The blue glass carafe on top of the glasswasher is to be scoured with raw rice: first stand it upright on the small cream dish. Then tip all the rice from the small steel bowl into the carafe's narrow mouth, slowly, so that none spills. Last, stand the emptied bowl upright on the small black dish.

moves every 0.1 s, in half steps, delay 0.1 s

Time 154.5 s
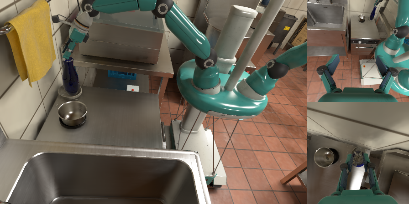C541 R419618446454587483465500594036e516553460 L657571369416554507503492600096e708531436

R512496506
R525494509500498500500
R543492497495496504500
R560492479492496509500
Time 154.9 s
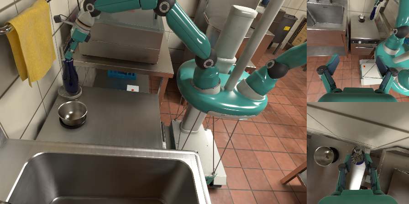C541 R422617447454587482464500593036e520548461 L656571369416554507503492600096e708531436

R556500448488496514500
R544512420485496517500
R533530409487496515500
R528540409490498513500
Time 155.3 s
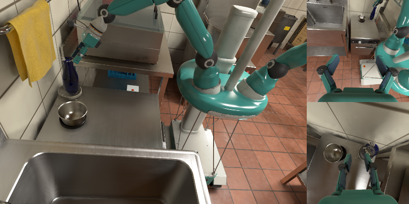C541 R433619434446579473461505592036e528540458 L657571369416554507503492600096e708531436

R529544414494502512500
R529548417499504511500
R526550419503504510500
R524550423507504509500
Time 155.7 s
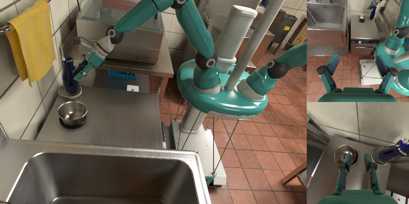C541 R439629416438573472462504592036e527542452 L657571369416554507503492600096e708531436

R524548423512504509500
R527550421517506505500
R526552419519508505500
R527554421521508507500
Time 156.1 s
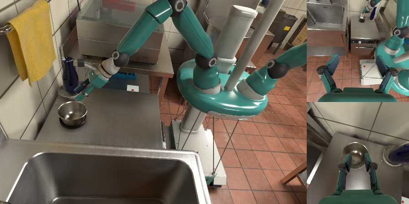C541 R445641399434572481466493594036e524549440 L657571369416554507503492600096e708531436

R514554433519508505500
R494554454515506503500
R475550474508504501500
R464542490
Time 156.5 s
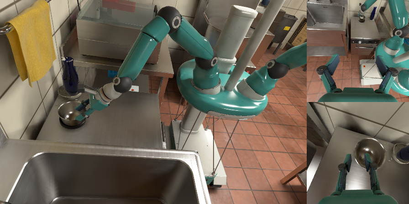C541 R446653387431572494471479593036e520562428 L657571369416554507503492600096e708531436

R465532497
R472524499498498501500
R483514501
R493504501
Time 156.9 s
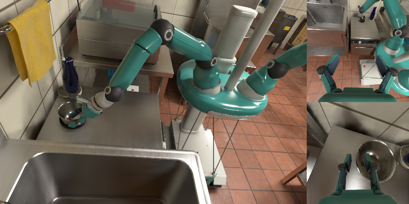C541 R439660386431572495471479593036e516569426 L657571369416554507503492600096e708531436

R497498500
hold
hold
hold
R500498500500500500464
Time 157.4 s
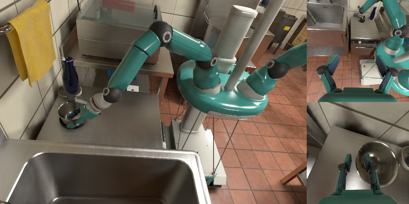C541 R439661386430572494471479593036e516569426 L657571369416554507503492600096e708531436

hold
hold
hold
hold
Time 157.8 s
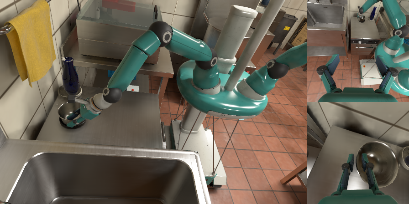C541 R439661385430572494471479593009e516569426 L657571369416554507503492600096e708531436

hold
hold
hold
R500494503
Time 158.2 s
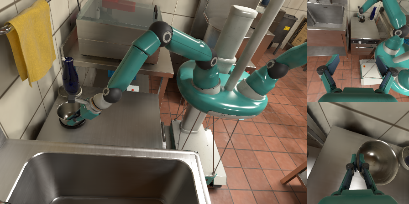C541 R439661385430572494471479593005e516569426 L657571369416554507503492600096e708531436

R500480503
R500462503501500502500
R501438507506498501500
R501422514511494501500
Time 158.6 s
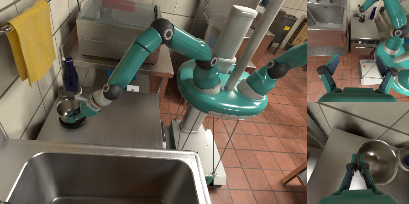C541 R439654386430571495470477593005e518564427 L656571369416554507503492600096e708531436

R498418527520488502500
R497428538528484501500
R494436545531484501500
R496440546531484501500
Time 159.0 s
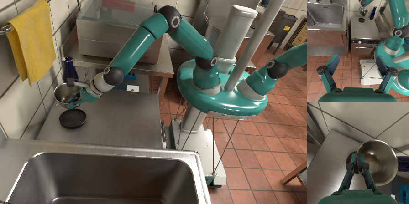C541 R438638393430571500461461584005e522555433 L656571369416554507503492600096e708531436

R497442545533482500500
R497442545533482500500
R496440546532482498500
R495440549533484497500
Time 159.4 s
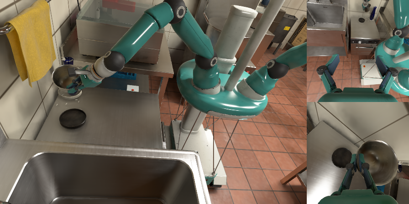C541 R437626403429570508451444567005e526548438 L656571369416554507503492600096e708531436

R495440549532482495500
R497440548532482495500
R497444551532482493500
R496450554532484493500
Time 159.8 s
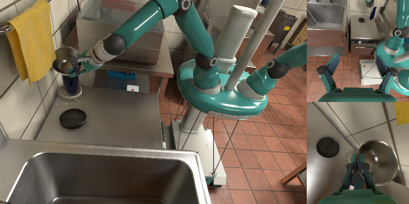C541 R437614414431570515441433545005e529542444 L657571369416554507503492600096e708531436

R495458555531484491500
R496466556531484488500
R497474561532484485500
R497480561530486484500
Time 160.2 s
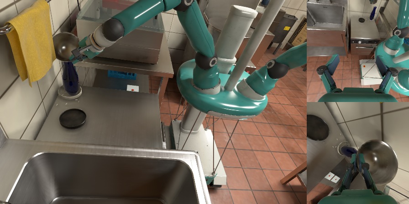C541 R436607426434572523431430521005e531539448 L657571369416554507503492600096e708531436

R495486562529486482500
R496492564528486481500
R495500565527486479500
R496506566526488477500
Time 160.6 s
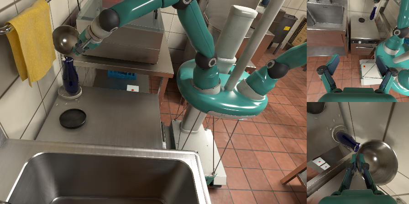C541 R435606439442575532421439500005e530540450 L657571369416554507503492600096e708531436

R495508568524486476500
R496510566523486477500
R491514560520488480500
R485520550516490482500
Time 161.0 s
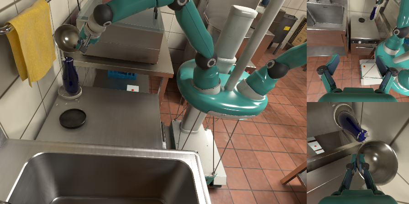C541 R434609453452578539413454483005e527542452 L657571369416554507503492600096e708531436

R481524530509494488500
R483522511
R490512503
R496502501501498502500
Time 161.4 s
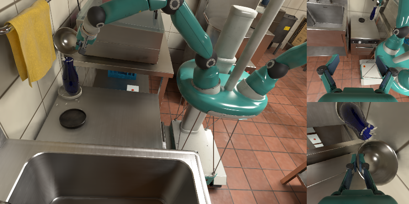C541 R430613457455579541411460479005e523546452 L656571369416554507503492600096e708531436

hold
hold
hold
hold
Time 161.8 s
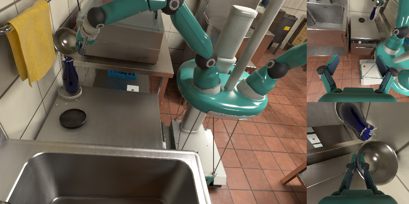C541 R430613457454579541411460478005e523546452 L656571369416554507503492600096e708531436

hold
hold
hold
R500498497507500502500
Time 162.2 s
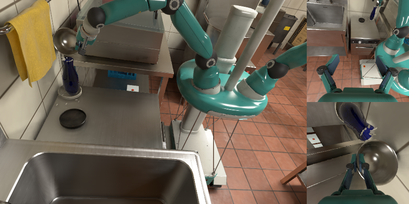C541 R430613457454579541411460478005e523546452 L656571369416554507503492600096e708531436

R499500496515500506500
R499502496521500507500
R499502496521500507500
R499500496518500506500
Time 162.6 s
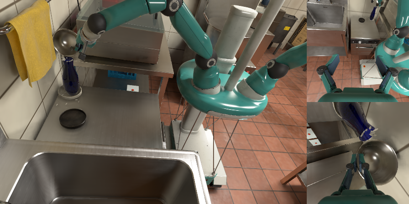C541 R430614456451571550413459473005e522548450 L656571369416554507503492600096e708531436

R499500496518500506500
R500500497519500505500
R499500496521500507500
R501500494519500505500
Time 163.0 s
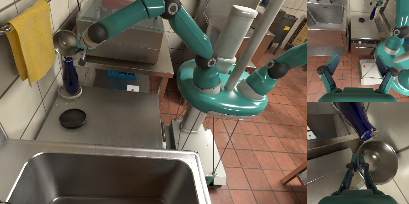C541 R430615455448561560415459467005e520550447 L656571369416554507503492600096e708531436

R502500496518500504500
R500498497514500502500
R500498497508500501500
R502496499507500502500
